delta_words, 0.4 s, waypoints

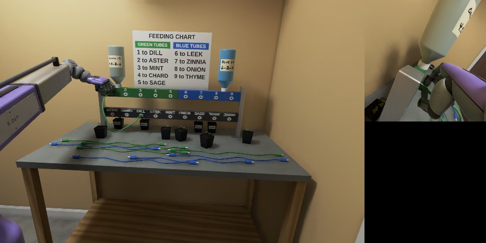R -401 170 1066, 33 91 26, 94 -34 1, 0, tips 17 35 105, 19 59 104, 7 32 71, -8 28 66, -19 28 63. Base. Camera 402, 1 28 96, 100 -3 0

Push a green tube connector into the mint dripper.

R left 4 up 10 near 4 tipaway 0 open 8t501493500i499508501m500502509r500500507l501502504 B500500500
